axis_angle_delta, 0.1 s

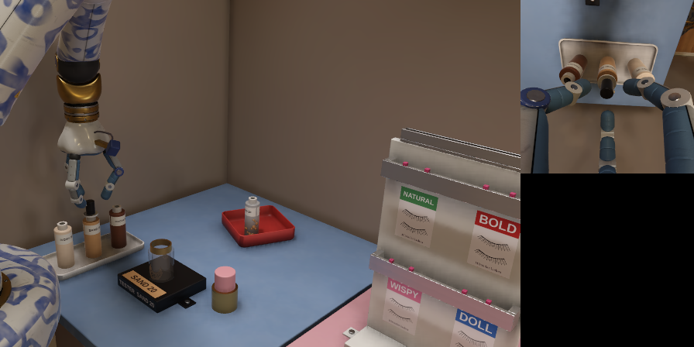R 410 82 135, 1 0 -100, -72 69 0, 42, tips 0 -29 146, 25 15 146, -25 15 146. Base. Camera -290 -610 543, 85 40 -35, 44 -90 4

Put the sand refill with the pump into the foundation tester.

position: 0.0 -0.1 -2.8; gripper: 4.3; thumb: 0.0 -0.1 0.0; index: 0.0 0.0 0.0; middle: -0.1 0.0 0.0
base: 0.0 0.0 0.0
